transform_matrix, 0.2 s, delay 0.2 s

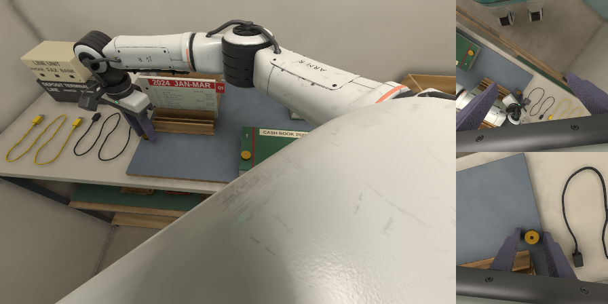R 578 -50 30, 0 0 -100, 90 43 0, 42. L 368 63 457, 0 0 -100, 0 100 0, 128. Base. Head -37 56. Camera 127 -42 474, 45 -33 -83, -60 -80 0
right matrix: -0.435 0.901 0.001 0.578 0.901 0.434 0.004 -0.050 0.003 0.003 -1.000 0.030; gripper: 0.042
left matrix: -1.000 -0.001 0.000 0.368 -0.001 1.000 -0.002 0.063 0.000 -0.002 -1.000 0.457; gripper: 0.128
base: 0.000 0.000 0.000
head: -0.639 0.978

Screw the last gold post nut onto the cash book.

right matrix: -0.434 0.901 0.001 0.578 0.901 0.434 0.004 -0.050 0.003 0.003 -1.000 0.030; gripper: 0.000
